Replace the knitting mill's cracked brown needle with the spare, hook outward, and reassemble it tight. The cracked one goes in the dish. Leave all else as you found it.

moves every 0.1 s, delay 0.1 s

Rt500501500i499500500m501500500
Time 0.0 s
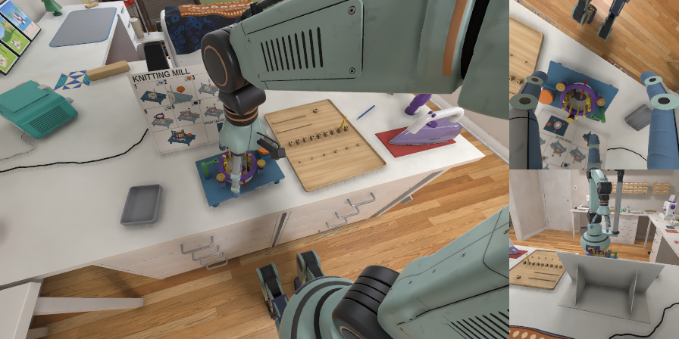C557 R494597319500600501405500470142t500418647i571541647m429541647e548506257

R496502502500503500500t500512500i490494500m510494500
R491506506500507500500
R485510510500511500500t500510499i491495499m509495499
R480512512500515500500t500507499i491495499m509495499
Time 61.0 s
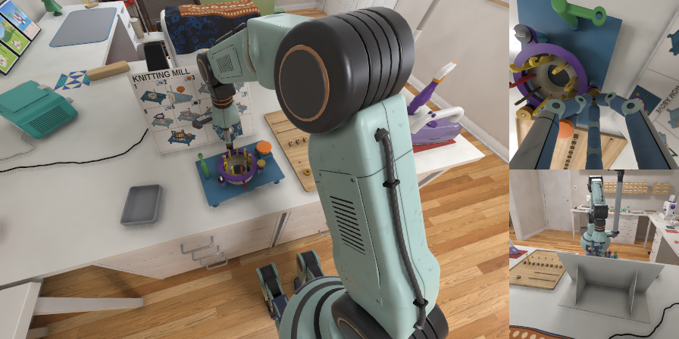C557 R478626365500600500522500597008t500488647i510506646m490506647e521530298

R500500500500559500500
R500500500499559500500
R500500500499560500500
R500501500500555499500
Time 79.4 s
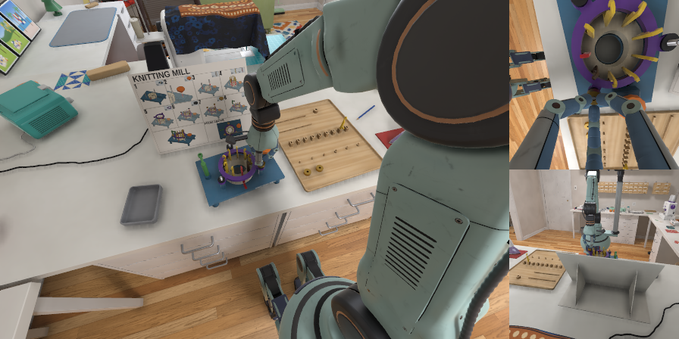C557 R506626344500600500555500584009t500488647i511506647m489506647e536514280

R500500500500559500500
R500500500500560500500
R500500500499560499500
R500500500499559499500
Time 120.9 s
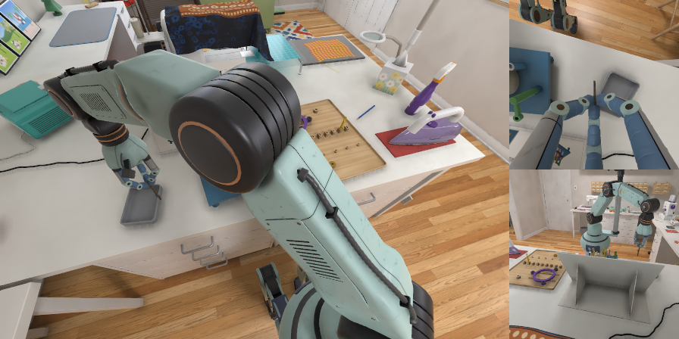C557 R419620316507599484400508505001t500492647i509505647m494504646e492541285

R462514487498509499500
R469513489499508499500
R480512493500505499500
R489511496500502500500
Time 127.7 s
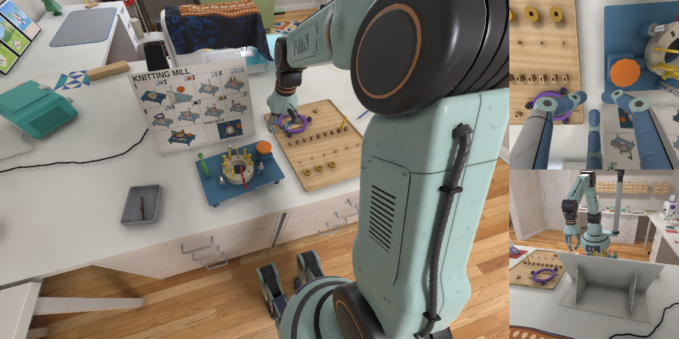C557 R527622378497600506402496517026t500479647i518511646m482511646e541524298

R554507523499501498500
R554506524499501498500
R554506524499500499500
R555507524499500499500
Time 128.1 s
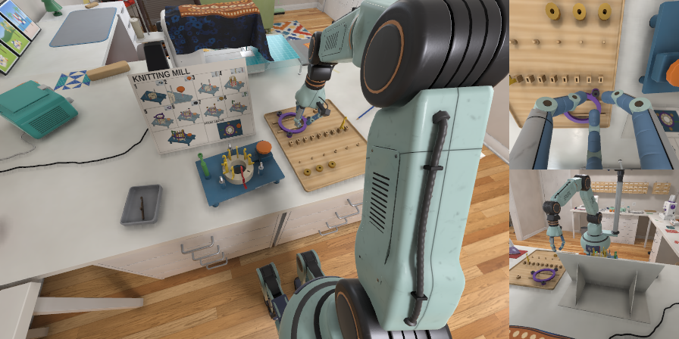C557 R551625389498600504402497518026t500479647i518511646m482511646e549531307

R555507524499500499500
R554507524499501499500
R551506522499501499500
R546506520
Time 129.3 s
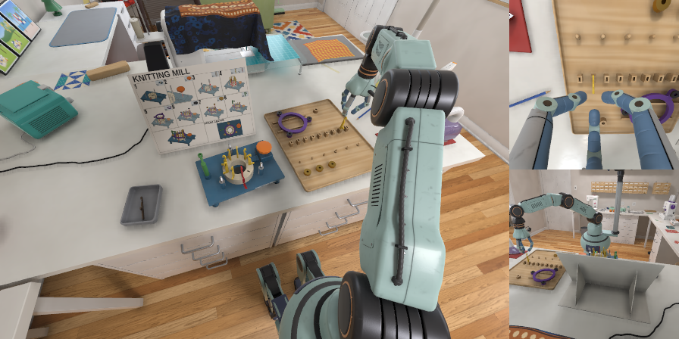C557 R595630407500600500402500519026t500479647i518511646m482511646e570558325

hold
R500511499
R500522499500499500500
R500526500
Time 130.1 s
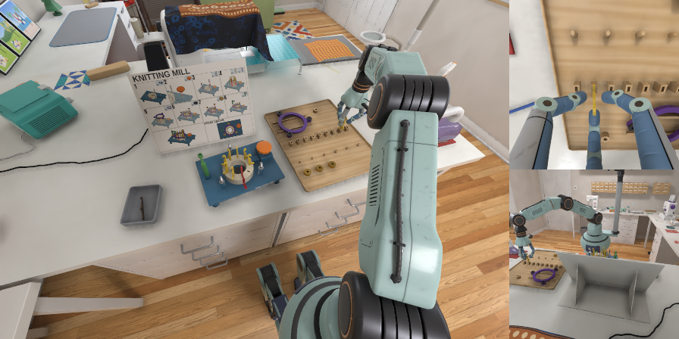C557 R595644407500600500402500518026t500479647i518511646m482511646e570562326

R500503500
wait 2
Rt500505500i496497500m504497500
hold
Rt500505500m504497500
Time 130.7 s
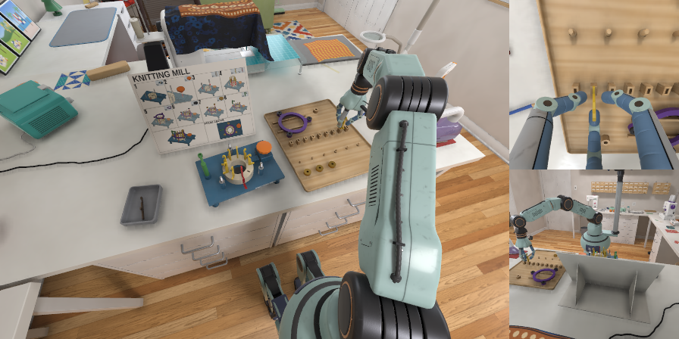C557 R595645407500600500402500518020t500482647i516509647m485509647e570562326

Rt500505500i496498500m504498500
Rt500505500i496498500m504498500
Rt500505500i496498500m504498500
Rt500505500i496497500m504497500
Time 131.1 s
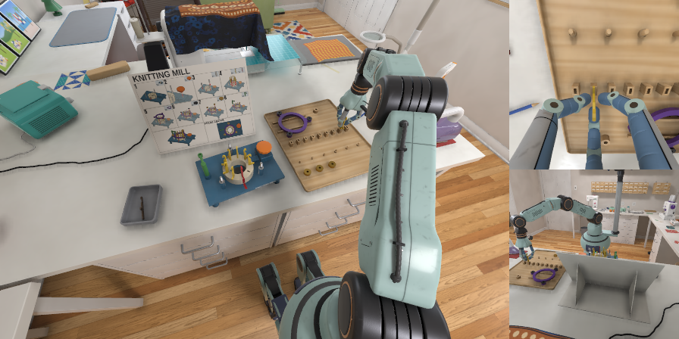C557 R595645407500600500402500518010t500488647i512507647m488507647e570562326

Rt500505500i496497500m504497500
Rt500505500i495497500m505497500
Rt500499500i500500499m505497500
Rt500503498i496497497m503499498
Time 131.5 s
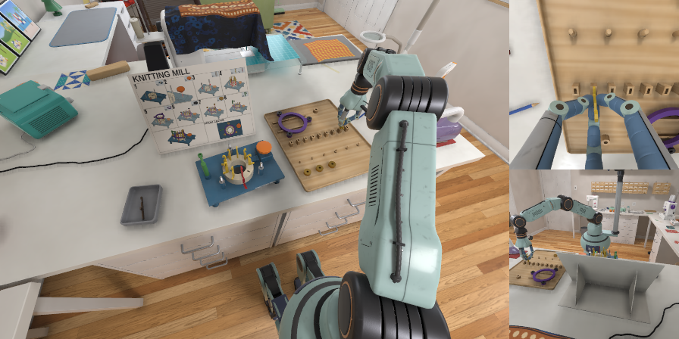C557 R595645407500600500402500518002t500492648i509506648m492504647e570562326

Rt500507496i492495495m506497495
Rt500506497i494496497m503499497
hold
Rt500504498
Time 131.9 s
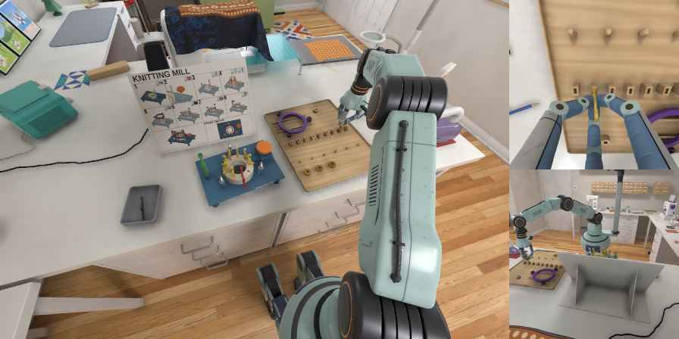C557 R595645407500600500402500518001t500492646i509506647m494504646e570562326

Ri495495497m503498498
hold
R500498500
R500488500
R497476498
R485472490500497500500
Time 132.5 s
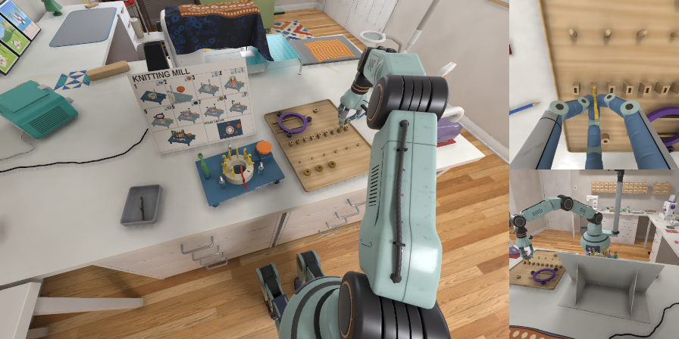C557 R595642407500600500402500518001t500492647i509506647m493504646e570559325

R471473481500493500500
R460478475500491500500
R455483471500491500500
R454486469499490500500
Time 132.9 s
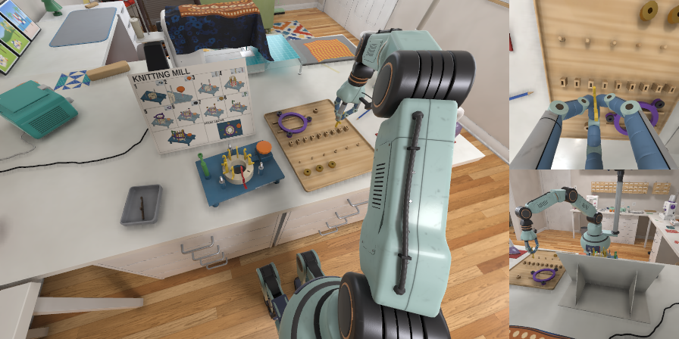C557 R581631398500600501400500508001t500492647i509506647m494504646e560541316

R453486469499490500500t500505497i494494496
R453486470499490500500t500506497i493494496m504497498
R453486469499490500500
R453486469500489500500
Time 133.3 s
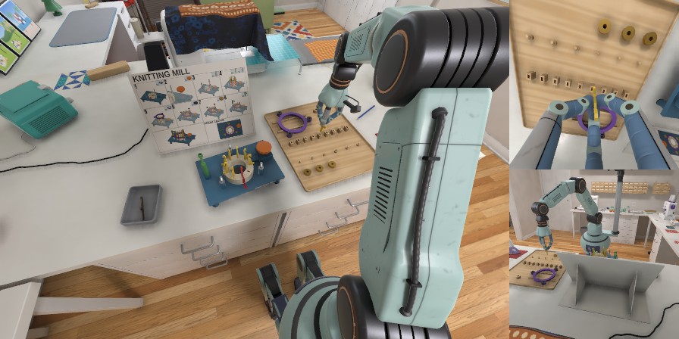C557 R558624383501600500400501490001t500492646i508505646m493503646e550528303

R453486469500489501500i493494496
R452486469499490501500i494494496m503498498
R452486470499490500500m504498498
R453486470499490500500
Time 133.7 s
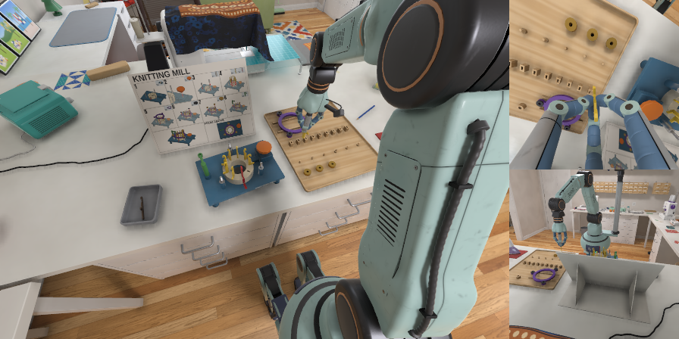C557 R537618370501600501403501475001t500492646i508505646m493504646e543519291

R453486469499490501500i493493496
R453486469499490501500
R453486470499490500500
R453487470499490500500
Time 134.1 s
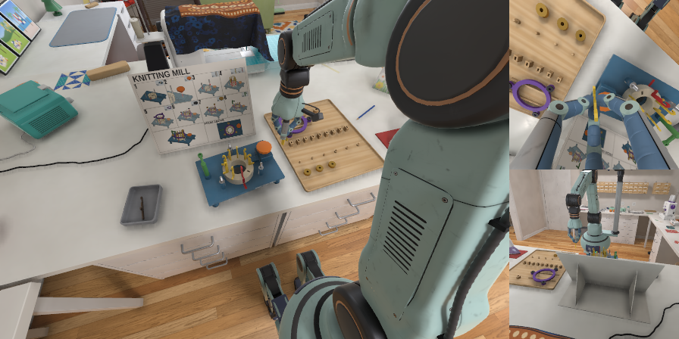C557 R516612356501600501408501460001t500492646i508505647m494503646e539514280

R454489470499490501500
R457492472500490501500
R462499475500491501500
R475512484499495501500
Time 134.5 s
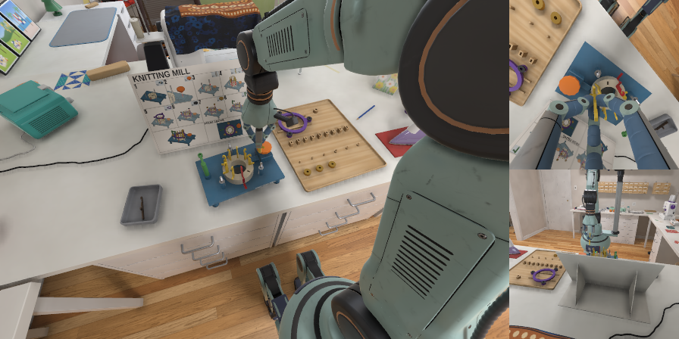C557 R499609345501600501414501448001t500492646i508505647m494503646e537512275

R488523493499498501500
R496523498i494494496m502498499
R499517499t500505498i495494497m501499499
R500510500m502499499
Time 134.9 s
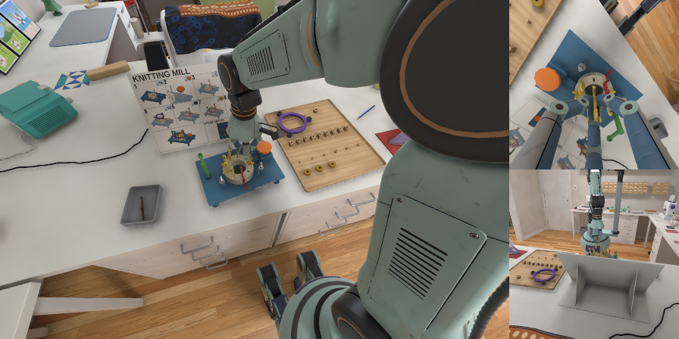C557 R494618342500600500416500446001t500492647i508505647m493504646e535514278

R501506500i495495497m504498498
hold
hold
hold
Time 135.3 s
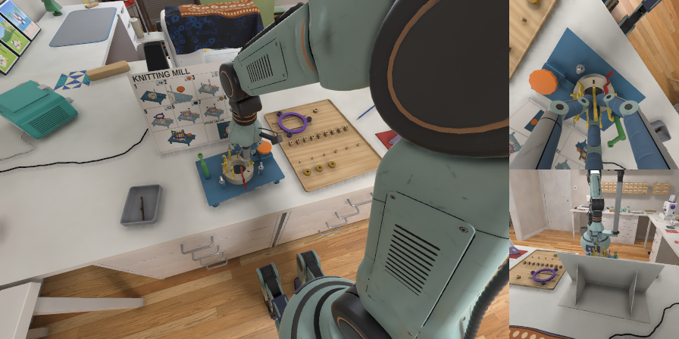C557 R494620342500600500416500446001t500492647i509505647m494504646e534514278

R499507500
R499513500
R500516500
R500515500
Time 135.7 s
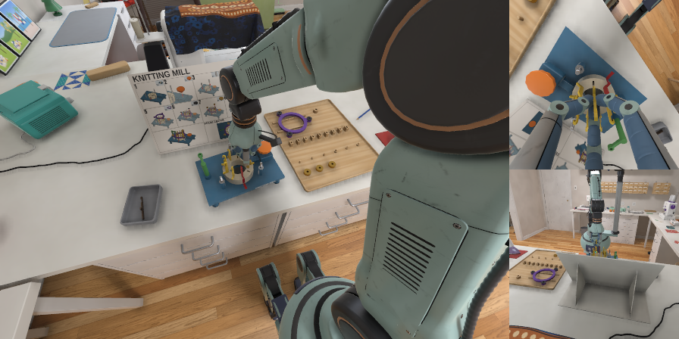C557 R494623342500600500416500446001t500492647i509505647m494504646e533515280

R500513499
R500510500
R500505500
hold
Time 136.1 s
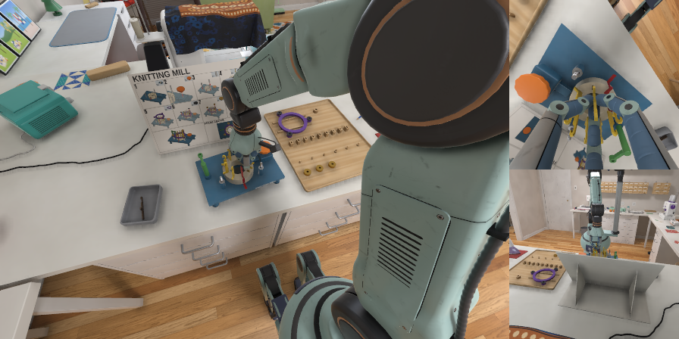C557 R494628342500600500416500446001t500492647i509505647m494504646e532516282

hold
R500507500
R500514500
R500516500
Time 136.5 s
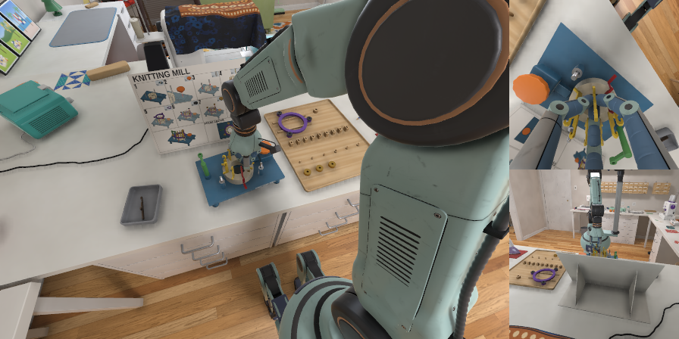C557 R494631342500600500416500446001t500492647i509505647m494504646e531517283

R500513500
R500508500
hold
Rt500506497i495494496
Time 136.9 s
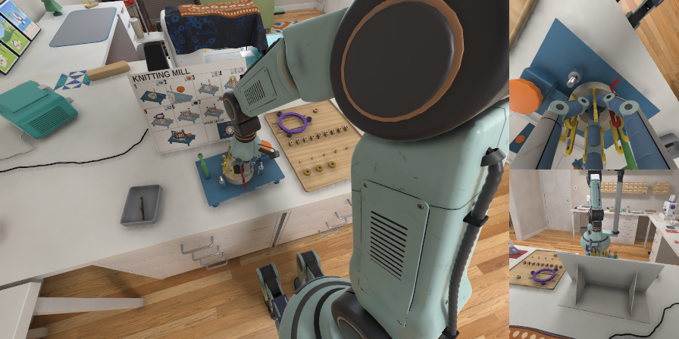C557 R494635342500600500416500446001t500492647i509505647m494503646e530518285

Ri494494496m505497497
Rt500505498i495495497m504498498
Rt500502499i498498499m501499499
Rt500499500i501501500m499501500
Rt500497500i503502500m497502500
Rt500495500i504502500m495503500
Rt500488500i510505500m490506501
Ri507504500
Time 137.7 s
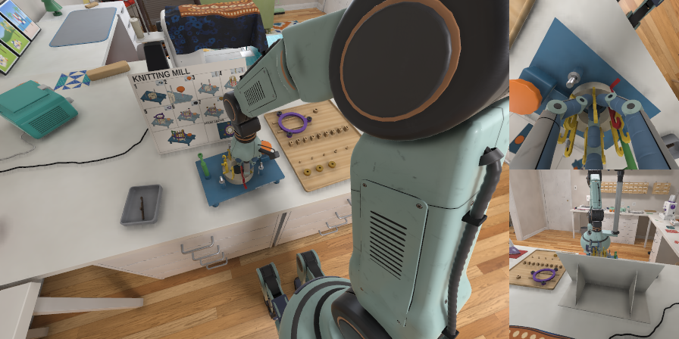C557 R494635342500600500416500446013t500485647i513508647m489506646e530518285

Rt500494500i504502500
Rt500499500
hold
hold
